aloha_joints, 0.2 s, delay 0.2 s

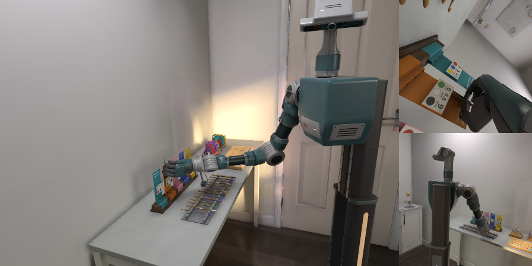R joints 10 24 -13 87 -28 3 -37, 670 -230 168, 91 -40 3, 40 91 4, 0, tips 17 35 107, 19 53 108, 7 44 70, -10 41 62, -21 39 56. Torso joints 793. Base. Camera 523 851 625, -3 -96 -26, -100 4 -5
[0.168, 0.412, -0.233, 1.510, -0.484, 0.054, -0.640, 0.00, 0.017, 0.035, 0.107, 0.019, 0.053, 0.108, 0.007, 0.044, 0.070, -0.010, 0.041, 0.062, -0.021, 0.039, 0.056, 0.793, 0.000, 0.000, 0.000]

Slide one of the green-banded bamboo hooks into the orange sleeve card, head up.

[0.299, 0.718, -0.632, 1.731, -0.072, -0.422, -0.452, 0.09, 0.018, 0.029, 0.108, 0.018, 0.063, 0.108, 0.007, 0.044, 0.071, -0.010, 0.041, 0.064, -0.022, 0.039, 0.058, 0.792, 0.000, 0.000, 0.000]
